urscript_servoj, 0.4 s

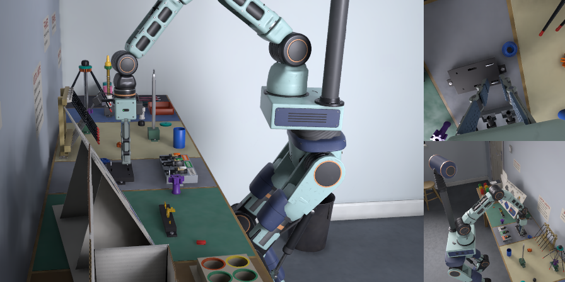R joints -17 48 2 93 -3 39 12, 535 175 783, -1 0 -100, 16 -99 0, 31. Torso joints 323. Base. Camera 346 1745 1322, -4 -95 -30, -100 3 4
servoj([-0.3038, 0.8364, 0.0417, 1.6278, -0.0475, 0.6844, 0.2043])
rq_move(198)
set_torso([0.323])
set_base([0.000, 0.000, 0.0000])

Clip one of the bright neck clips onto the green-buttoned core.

servoj([-0.3007, 0.8399, 0.0437, 1.6353, -0.0464, 0.6667, 0.2018])
rq_move(237)
